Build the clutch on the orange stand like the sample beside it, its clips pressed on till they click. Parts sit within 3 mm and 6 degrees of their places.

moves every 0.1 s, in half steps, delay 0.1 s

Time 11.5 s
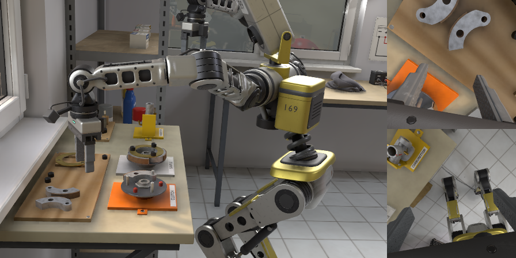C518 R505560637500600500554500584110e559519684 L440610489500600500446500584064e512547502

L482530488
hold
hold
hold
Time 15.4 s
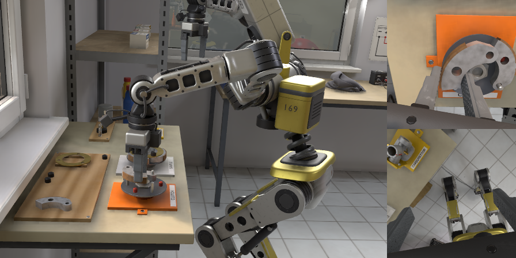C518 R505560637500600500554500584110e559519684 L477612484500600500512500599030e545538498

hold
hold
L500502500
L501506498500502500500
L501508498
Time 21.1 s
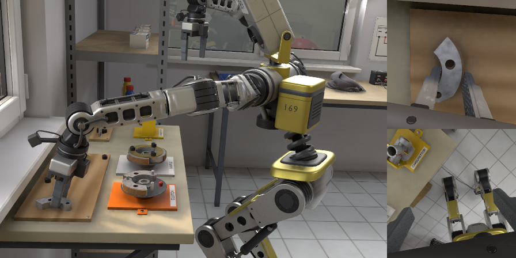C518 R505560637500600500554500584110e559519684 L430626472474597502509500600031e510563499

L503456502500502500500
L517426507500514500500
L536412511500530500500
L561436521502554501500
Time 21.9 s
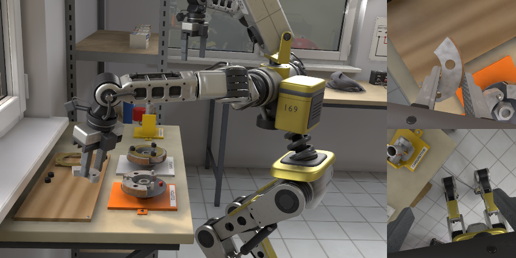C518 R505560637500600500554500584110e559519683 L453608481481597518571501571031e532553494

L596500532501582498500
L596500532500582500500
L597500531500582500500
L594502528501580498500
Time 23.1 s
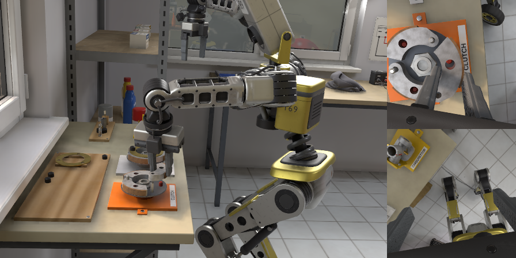C518 R505560637500600500554500584110e559519683 L489612492507597524596500473030e556553493

hold
L500500500
L500504500502502501500
L500508500
L500510500500502500500
L500510500
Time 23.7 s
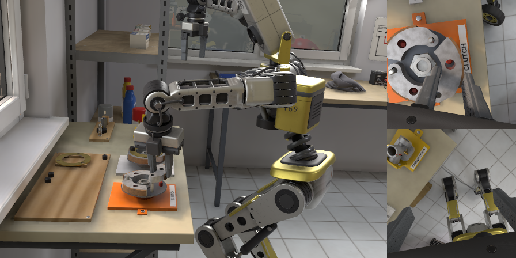C518 R505560637500600500554500584110e559519683 L489613492507597525596500473030e556554493

L500510500
L500510500
L500510500
L500510500
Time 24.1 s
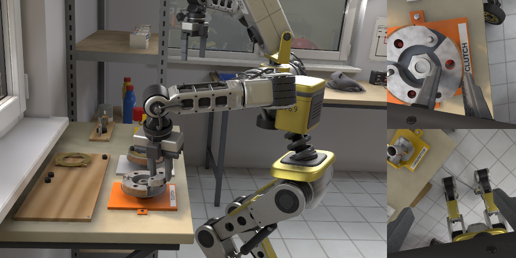C518 R505560637500600500554500584110e559519683 L489615492507597525596500472030e556555493

L500510500
L500510500
L500508500
L500508500
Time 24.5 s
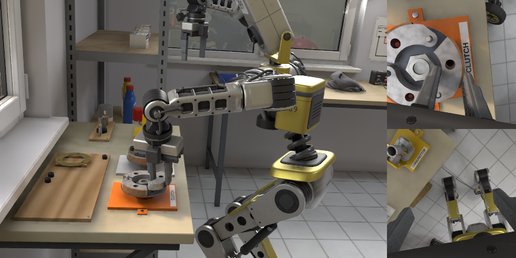C518 R505560637500600500554500584110e559519683 L489618492507597525596500472030e555556493

L500510500500500500510
L500508500500500500508
L500504500
hold
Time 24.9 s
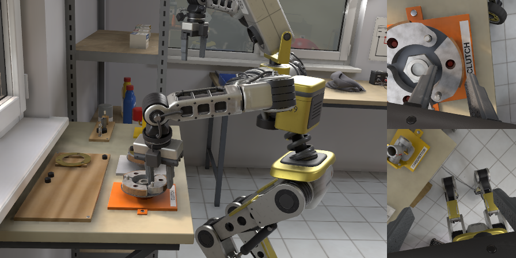C518 R505560637500600500554500584110e559519683 L489620492507597525596500472038e555556493

hold
hold
hold
L500482500
L496460502500502500500
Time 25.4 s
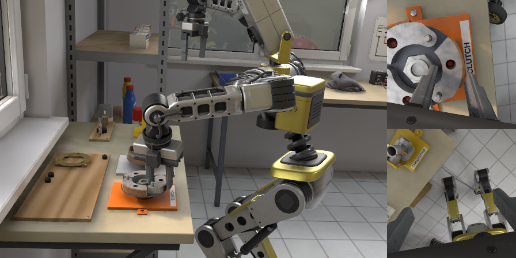C518 R505560637500600500554500584110e559519683 L489619492507597525596500472038e555556493

L477446516498508499500
L451444530494518501518
L425466544493528503500
L409490555492534504528
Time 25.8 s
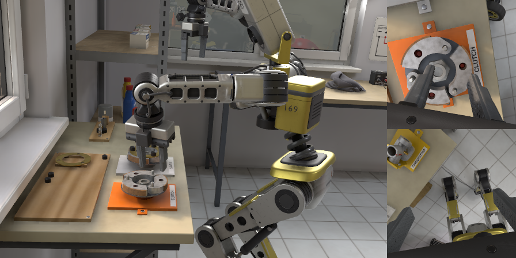C518 R505560637500600500554500584110e559519683 L479608498509598520592500460056e546553492

L402502562492536504500
L400504561491536506518
L400504561491536506500
L400504561493536507518
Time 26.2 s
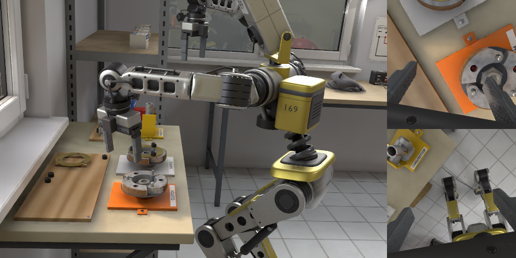C518 R505560637500600500554500584110e559519683 L457609511510599511577500436093e523558494

L400504561493536507500
L400504561492534509500
L398504560493536510500
L398502560495536511500
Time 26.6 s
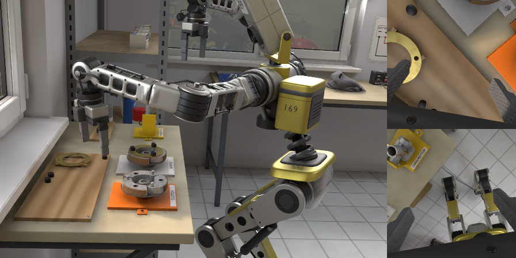C518 R505560637500600500554500584110e559519683 L435609525506600504557500418110e500571504

L404504559496534509500
L412506554495530508500
L437514538496522507500
L465522520497512505500
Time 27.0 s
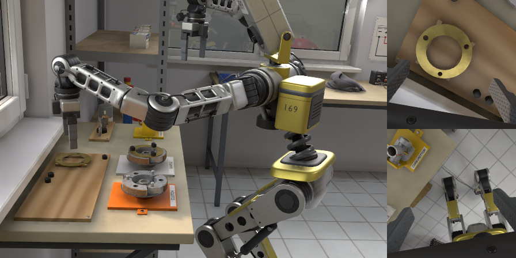C518 R505560637500600500554500584110e559519683 L417612536502600501537500407110e483580521

L485516505
L496506499501502503500
hold
L500498500
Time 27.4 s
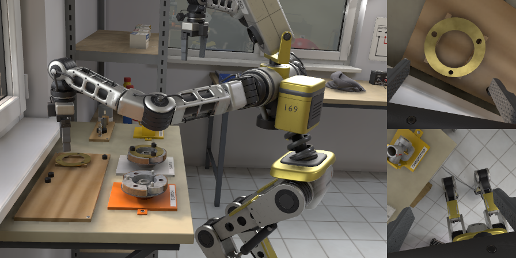C518 R505560637500600500554500584110e559519683 L416614537500600500535500406110e483580522

hold
hold
L512518503e511500483
L522536507e521502471
L523546508
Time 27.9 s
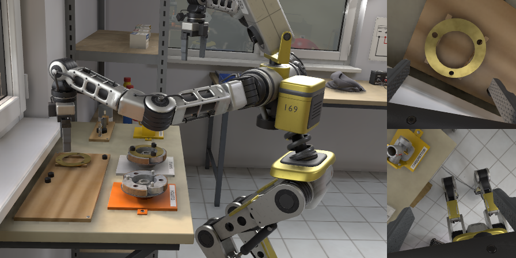C518 R505560637500600500554500584110e559519684 L417616537500600500535500406110e485581519

L521546509
L512540503
L504530501
L500516500
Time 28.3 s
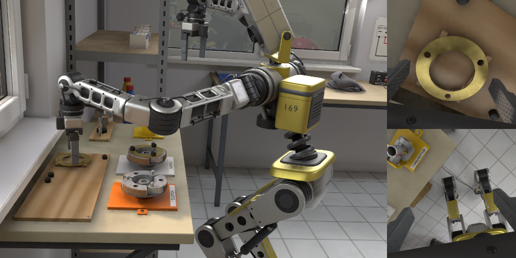C518 R505560637500600500554500584110e559519684 L421625539500600500535500406110e488582515

hold
hold
L500500500500500500460
L500500500500500500460
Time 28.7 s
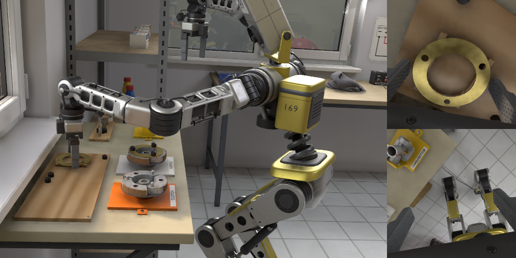C518 R505560637500600500554500584110e559519684 L421627539500600500535500406110e488582515

L500500500500500500460
L500500500500500500490
L500500500500500500490
L500500500500500500490
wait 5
L500478500
L503454499500498500500
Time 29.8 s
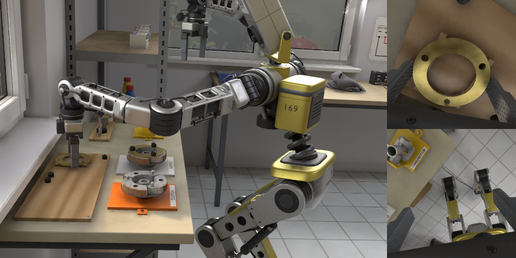C518 R505560637500600500554500584110e559519684 L421625539500600500535500406101e488582516

L517428489500486500500
L535416473500470500500
L564440451500446500500
L586476435500426500500
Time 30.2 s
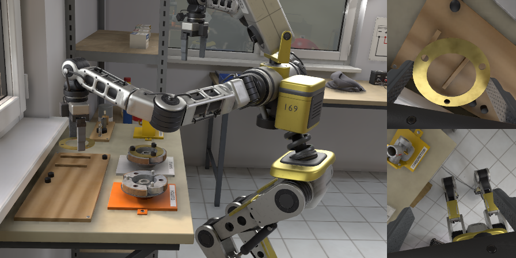C518 R505560637500600500554500584110e559519684 L428610533499600500556500417101e494575509

L596494427501418498500e606418426
L599498426501416498500
L599502426501416498500
L599502426501416498500
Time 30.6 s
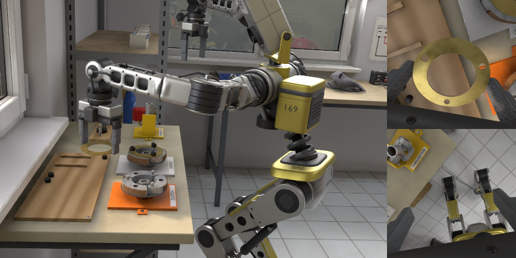C518 R505560637500600500554500584110e559519684 L450610517499600500594501466101e519558496

L596500427501416498500
L593500427501416498500
L590502432501422498500
L581506439498432499500
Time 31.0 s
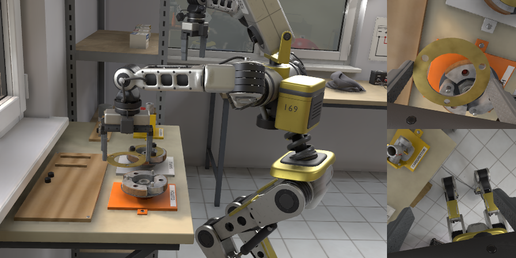C518 R505560637500600500554500584110e559519684 L470610501500600501596500528101e542548494

L555518457498452499500
L529526478500474500500
L511518491501490498500
hold
